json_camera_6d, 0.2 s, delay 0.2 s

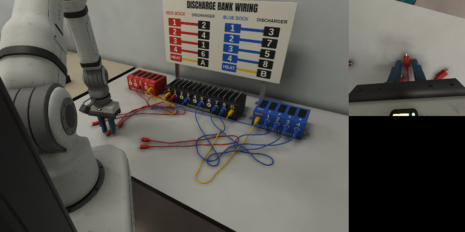R -254 53 902, 4 84 55, -96 -12 25, 26. Base. Camera 1316, -4 -83 -56
{"arm": {"position": [-0.254, 0.053, 0.902], "rotation": [-0.276, 0.537, -0.797, -0.960, -0.117, 0.254], "gripper": 0.026}, "base": [0.000, 0.000, 0.000]}

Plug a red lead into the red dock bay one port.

{"arm": {"position": [-0.254, 0.058, 0.905], "rotation": [-0.276, 0.540, -0.795, -0.960, -0.118, 0.253], "gripper": 0.026}, "base": [0.000, 0.000, 0.000]}
